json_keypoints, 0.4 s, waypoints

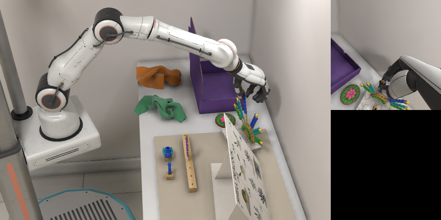R 767 -232 202, -1 6 -100, 99 -12 -2, 16, tips 29 52 177, 30 77 176, 6 102 178, -17 103 172, -39 106 155. Base. Camera -169 -1510 1440, 32 70 -64, 90 -44 -3
{"arm": {"points": [768.5, -239.2, 321.4, 749.4, -229.4, 201.9, 785.2, -233.8, 201.3], "thumb": [29.0, 52.1, 177.3], "index": [30.1, 77.0, 175.6], "middle": [5.9, 102.0, 177.6], "ring": [-17.4, 102.9, 172.3], "little": [-39.3, 106.1, 155.2]}, "base": [0.0, 0.0, 0.000]}

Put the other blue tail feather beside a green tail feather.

{"arm": {"points": [767.1, -244.9, 305.1, 755.5, -236.0, 185.5, 776.5, -238.6, 185.2], "thumb": [31.2, 72.4, 170.6], "index": [28.1, 61.7, 168.8], "little": [-39.0, 106.5, 155.0]}, "base": [-0.1, -0.1, 0.000]}
